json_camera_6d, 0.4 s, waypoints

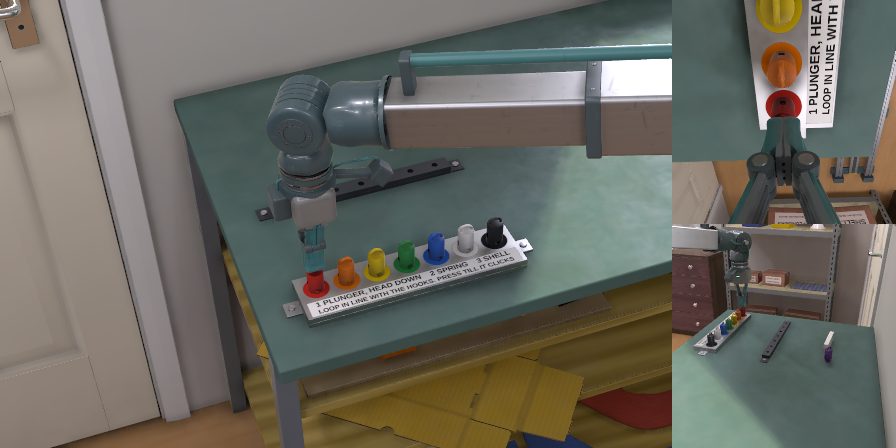R -29 44 1428, 5 74 67, 31 63 -71, 0. Base. Camera 1059, -5 -74 -67
{"arm": {"position": [-0.029, 0.044, 1.428], "rotation": [0.948, -0.245, 0.202, 0.314, 0.628, -0.712], "gripper": 0.000}, "base": [0.000, 0.000, 0.000]}

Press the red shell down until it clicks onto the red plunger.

{"arm": {"position": [-0.030, 0.026, 1.412], "rotation": [0.948, -0.245, 0.202, 0.314, 0.627, -0.712], "gripper": 0.029}, "base": [0.000, 0.000, 0.000]}
